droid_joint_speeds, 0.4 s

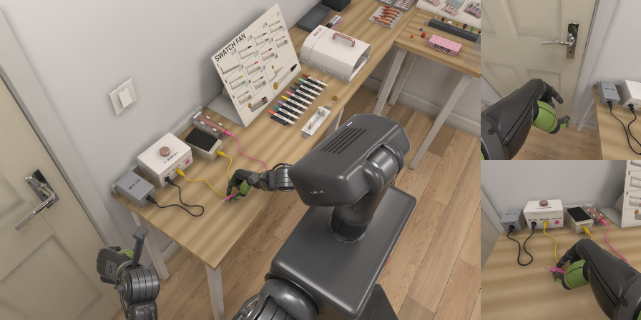R joints -6 37 -28 130 1 -61 89, 396 -143 40, 28 53 -80, 88 -47 0, 2, tips 16 33 124, 16 56 125, 7 44 63, -10 42 56, -22 41 51. L joints 16 54 -17 133 35 -74 87, 459 219 185, 28 -53 -80, -88 -48 0, 17, tips 15 -24 124, 15 -70 125, 6 -43 74, -10 -40 66, -22 -39 60. Torso joints 419. Base. Camera -10 389 1119, 34 -49 -80, -81 -58 1

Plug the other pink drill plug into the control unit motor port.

[0.21, -0.51, -0.04, -0.10, -0.56, -0.62, 0.25, 0.99, 0.001, 0.011, -0.003, 0.001, -0.009, -0.004, 0.000, 0.000, 0.000, 0.000, 0.000, 0.000, 0.000, 0.000, 0.000, 0.00, 0.00, 0.00, 0.00, -0.01, 0.00, 0.00, 0.82, 0.000, 0.000, 0.000, 0.000, 0.000, 0.000, 0.000, 0.000, 0.000, 0.000, 0.000, 0.000, 0.000, 0.000, 0.000, 0.002, 0.000, 0.000, 0.000]
